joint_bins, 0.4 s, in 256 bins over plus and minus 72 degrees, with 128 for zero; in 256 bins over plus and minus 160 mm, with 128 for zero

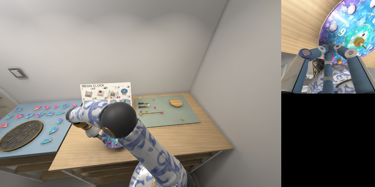R joints -56 35 2 89 -11 70 151, 341 355 94, 1 -29 -96, 3 -96 29, 0, tips 0 -6 147, 7 4 147, -7 4 146. Torso joints 530. Base. Camera 24 142 705, 77 -8 -64, -10 -99 0

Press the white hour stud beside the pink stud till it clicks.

128 125 130 135 123 120 133 0 128 129 127 127 127 127 129 127 127 127 128 128 128
